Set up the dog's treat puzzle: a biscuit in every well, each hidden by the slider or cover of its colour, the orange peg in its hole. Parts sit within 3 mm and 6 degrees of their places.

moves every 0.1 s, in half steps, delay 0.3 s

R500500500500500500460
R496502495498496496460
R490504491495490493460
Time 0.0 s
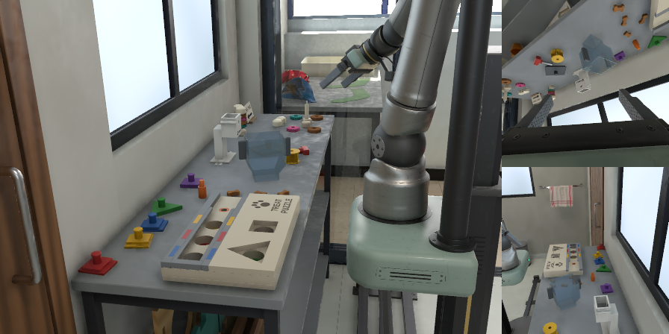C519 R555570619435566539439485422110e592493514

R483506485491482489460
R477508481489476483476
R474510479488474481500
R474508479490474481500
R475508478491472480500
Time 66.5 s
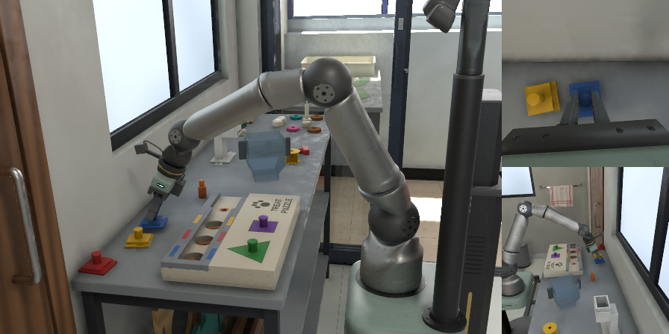C519 R435631550456590505512500599020e540547517

R582458515500506500500
R595478520500506500500
R598494522499508498500
R598504522499508498500
R595508520499508498500
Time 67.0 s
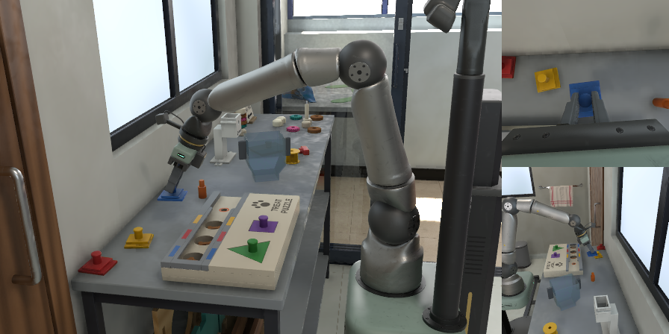C519 R453617554456589507517500599020e562539526

R586512518500506500500
R571516514502506499500
R544520507
R521522504
R507516501
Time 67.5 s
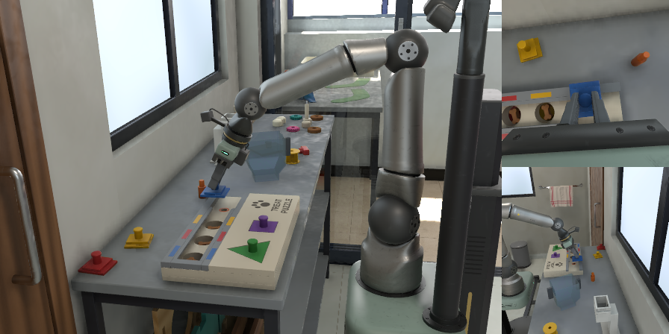C519 R477619559457590510523501597020e588539550

hold
R500500500
hold
R500500500
R500510500
R500520500497500499500
R498518501
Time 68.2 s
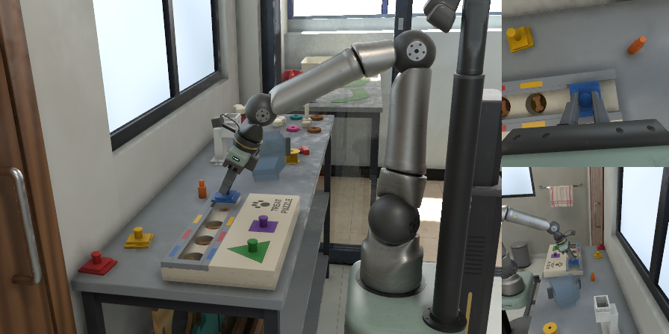C519 R480623559457590510524500597020e590539551

R498514501
R500512500
R500512500
hold
hold
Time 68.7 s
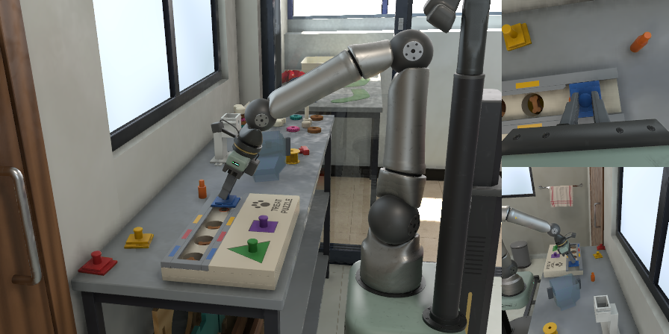C519 R480627560458590509524501597020e588539550

hold
R498500490
R497500482
R496500476
R495500474
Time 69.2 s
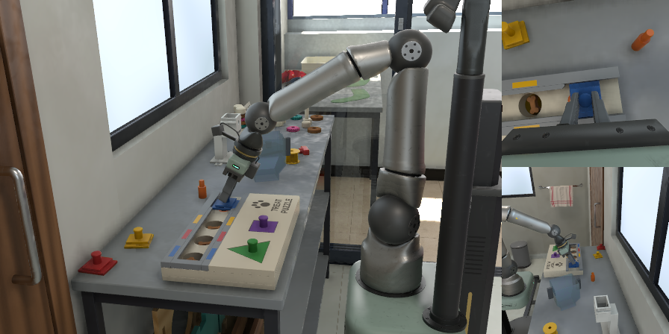C519 R479628559458590509524501597020e587539549

R490500456
R488500440
R486500432
R486500430
R484500426
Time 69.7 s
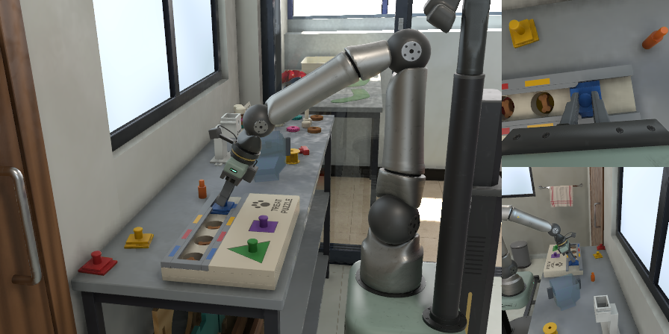C519 R478628550458590509524501597020e585538546

R486500426
R485500428
R484498426
R486500426
R487500427
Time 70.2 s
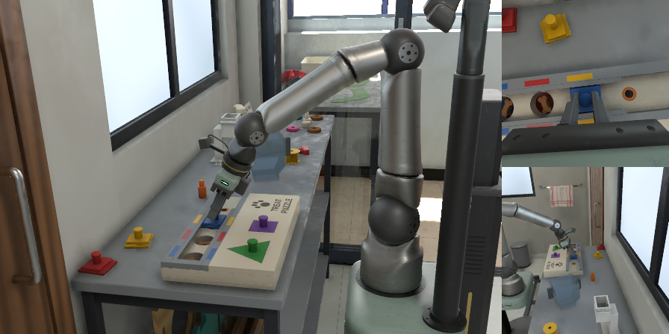C519 R474628530458590510524501597020e579537539

R485500428
R484498426
R485500428
R486500430
R487500438
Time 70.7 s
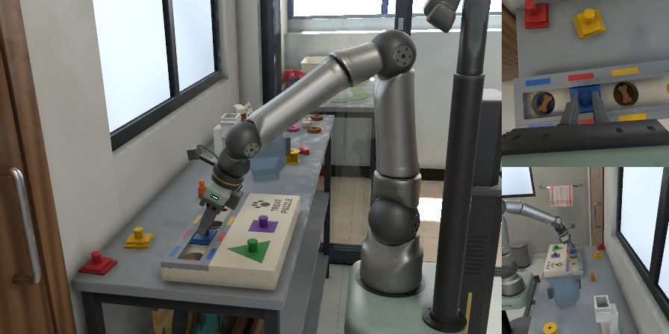C519 R469628510458590510524501597020e572537530

R491500452
R495500474
hold
hold
hold
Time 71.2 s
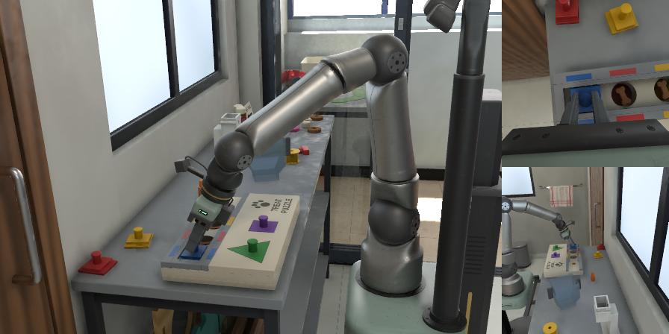C519 R466628494458590509524501597020e566539522

R501500502500500500511
hold
R500500500
hold
hold
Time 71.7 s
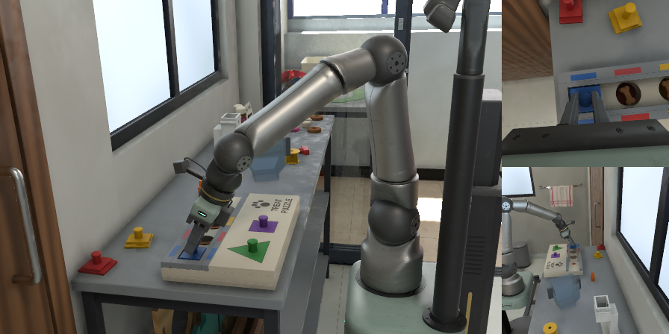C519 R466628494458590509524501597031e567539523

hold
R490478502
R474460505501498502500
R442460507501494502500e477506475
R413474511502492499500
R399486512500490500500
R397496518500490500503
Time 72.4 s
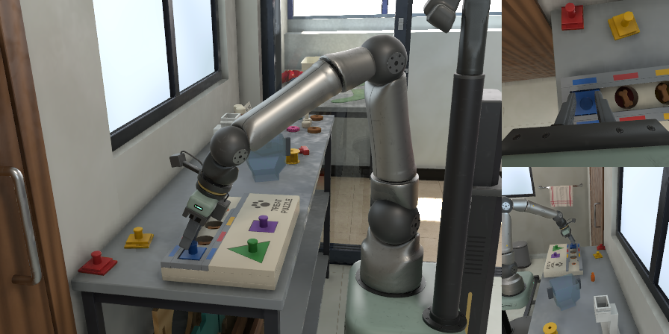C519 R460621495457590509522501598031e565539521

R396502516500490500500
R395508514501490502500
R400518514501492502500
R410528512500492500500
R432532509498494501500
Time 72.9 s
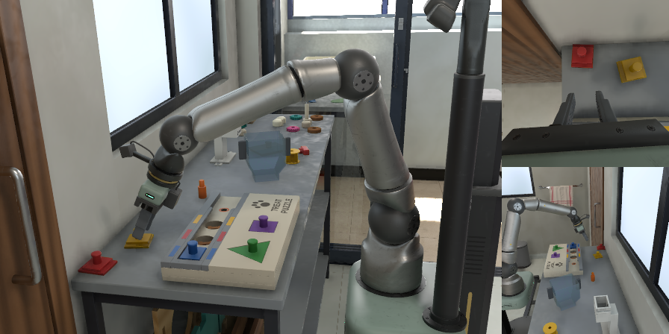C519 R434620498457590506513500599034e544547510

R457528505499496503500
R481516501
R494506500
hold
hold
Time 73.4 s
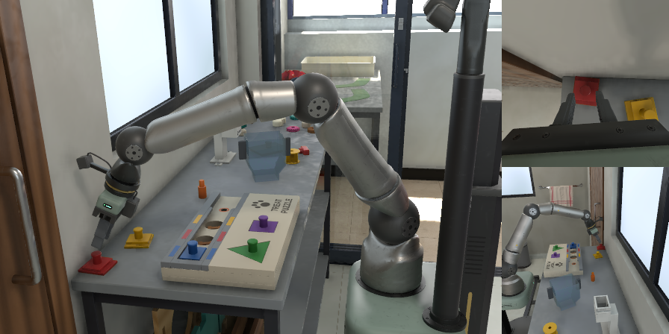C519 R416627501457590503508500600034e529555509

R494512500
R487524501
R487534501
R494532500
R498528501
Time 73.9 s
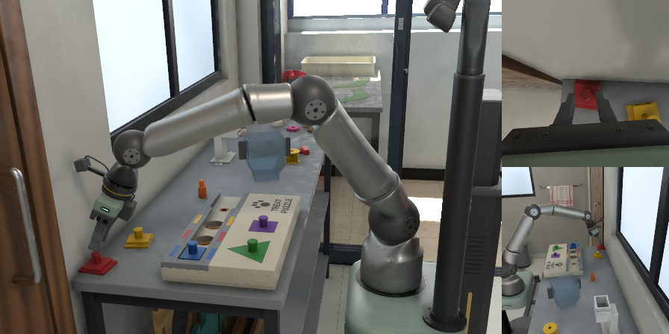C519 R414629501456590503508500600034e527557509

R500520500
R502510499
hold
hold
R499500498500498500466
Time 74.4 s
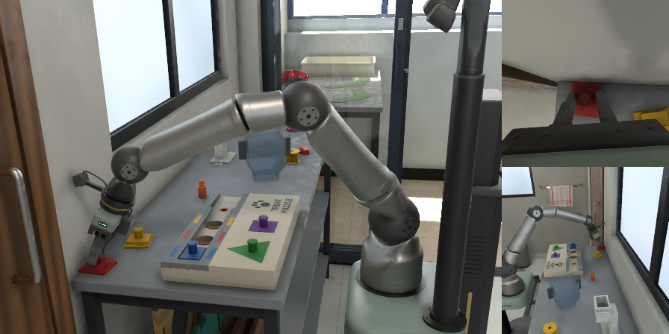C519 R413636501456590503508500600034e525558508

hold
hold
hold
hold
hold
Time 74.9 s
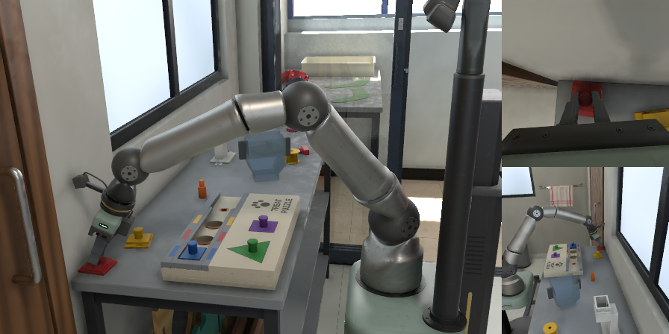C519 R413636501456590503507500600020e525558508

R501474502
R504444505
R520424517
R538422534
R559438551500498500500
R570464564
R580484571500498500500
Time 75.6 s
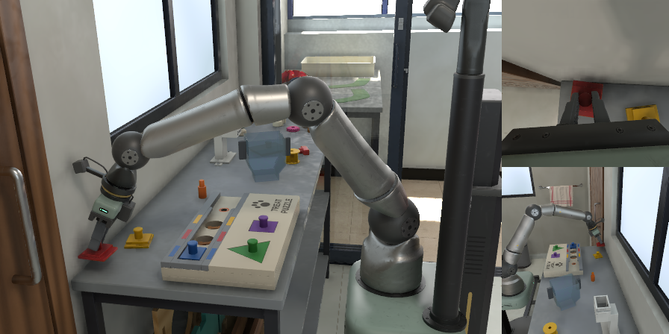C519 R418622505456590503507500600020e532553512

R582494572
R580498572502496499500
R580500572
R582500570499498498500
R582500570499498498500
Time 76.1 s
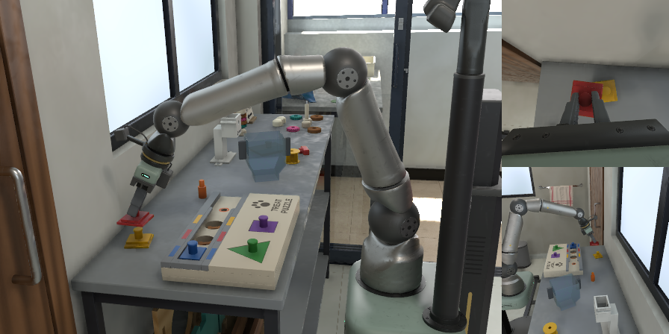C519 R437617521455589502505500600020e553541524

R580500572499496498500
R580500572
R582502570
R579506569502498499500
R573510565502496499500e563504530
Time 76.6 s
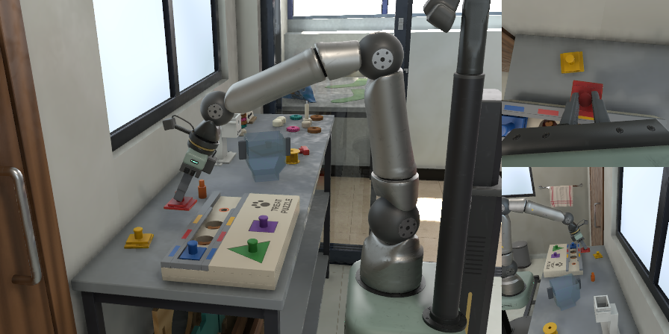C519 R459617541456590500501501600020e573537534

R562516554
R541522535
R519524518
R507516506
hold
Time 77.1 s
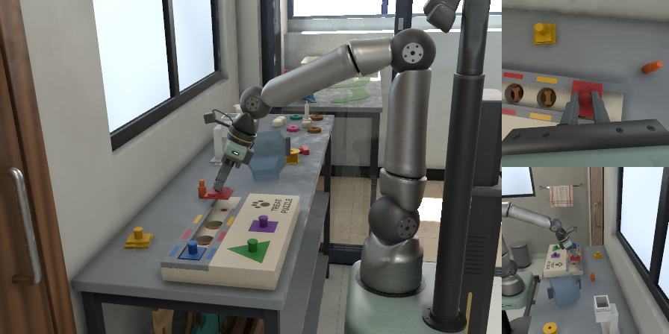C519 R479620558456590500499500600020e589538541

hold
hold
R497510499
R497520499
R500520500
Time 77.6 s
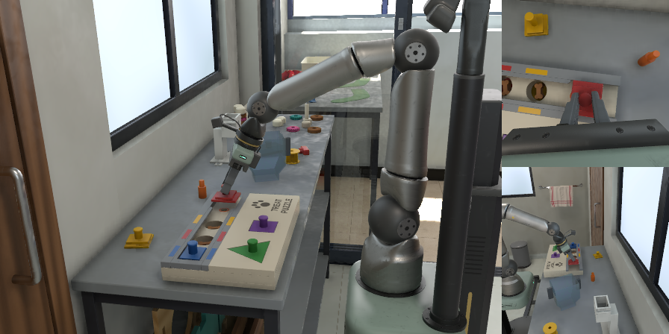C519 R480622559456590500500500600020e588538541

R501516502
R500514500
R500512500
R500506500
hold
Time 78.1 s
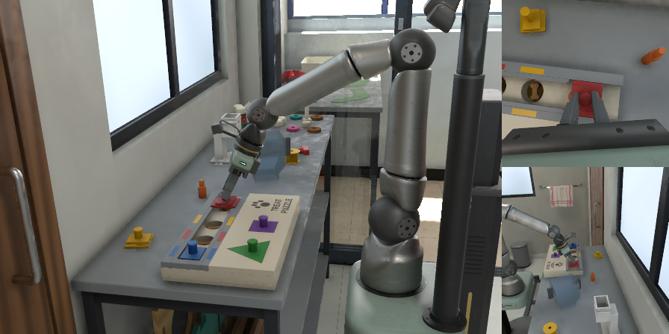C519 R480627559456590500500500600020e586538540

hold
R499500492
R497500482
R495500478
R494500476
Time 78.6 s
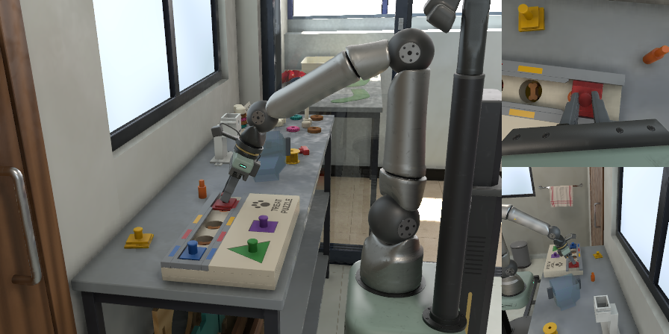C519 R480628559456590500500500600020e586538540

R493500462
R491500447
R487500438
R485500433
R486500430497498499500
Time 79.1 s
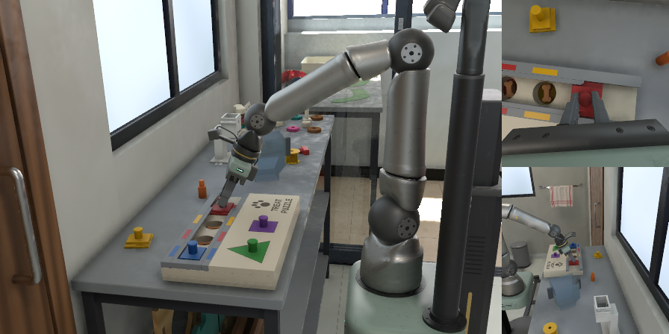C519 R478628549456590500500500600020e585537539

R486498430
R486500430500500500500
R486500430
R486500432
R487500434
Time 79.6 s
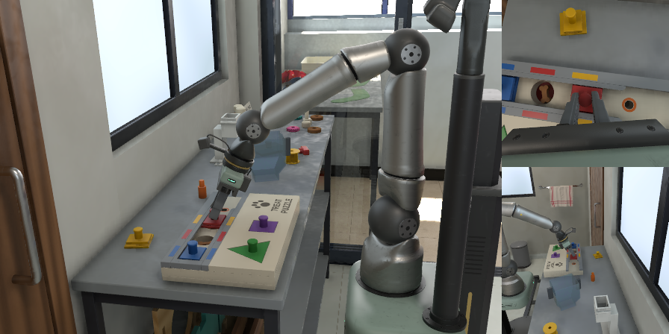C519 R474628530457590499499500600020e581537536

R489500442
R490500456
R494500476
hold
hold
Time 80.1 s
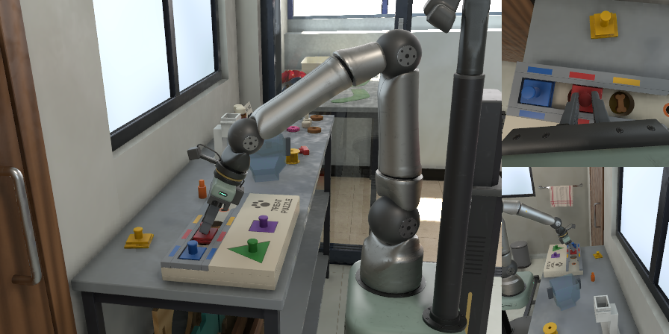C519 R470628514456590500499500600020e576537532

hold
R500500500500500500511
hold
hold
hold
hold
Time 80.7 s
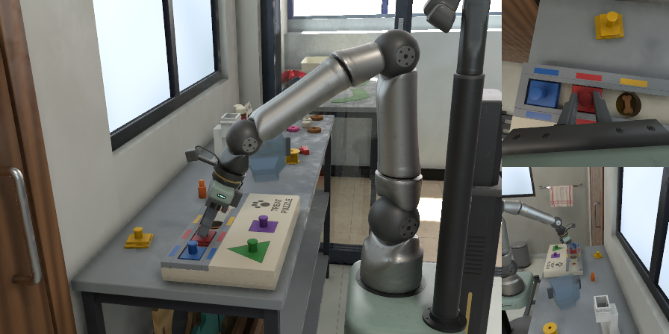C519 R470628513456590499499500600031e576537532

hold
R498474501500498500500
R489448505500494500500
R468442516500484500500
R444452526500472500500
R432470529500464500500
R430488530500462500503
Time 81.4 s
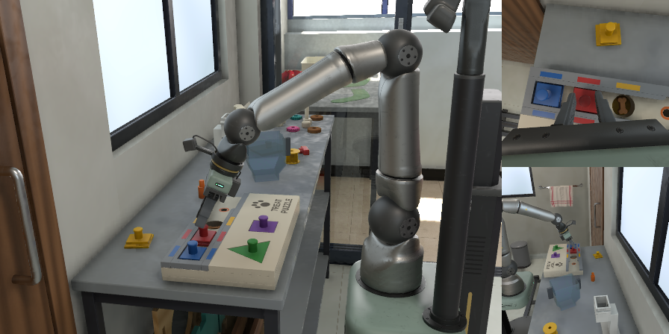C519 R467619514456590497493500600031e576537533

R428498530501462502500
R429500532501462502500
R431504531500462500500
R433510531500464500500
R434528530501464502500e415530499
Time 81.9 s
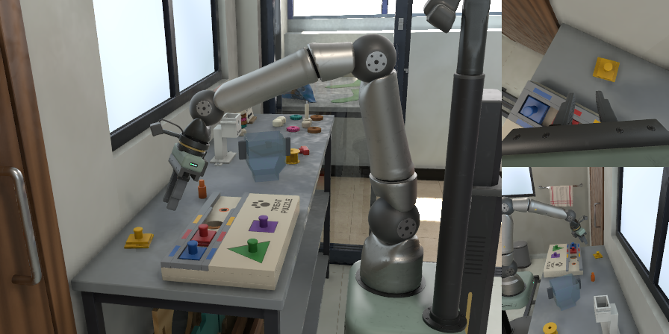C519 R448615523460590482460500591034e558540529

R441546525499468503500
R463554516498480501500
R486546508500492500500
R496526502
hold
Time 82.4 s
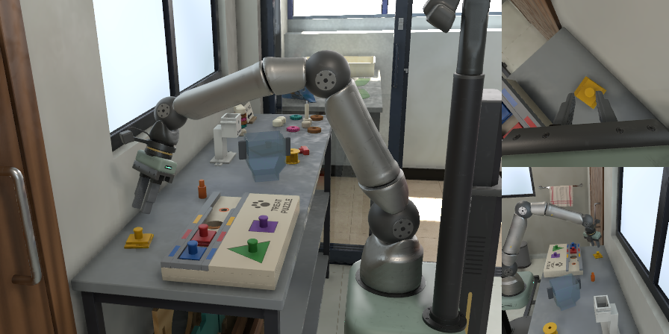C519 R432624530467590471435501576034e537547530

hold
R502500499
R499502498
R495512493501498502500
R491526489
R492532492
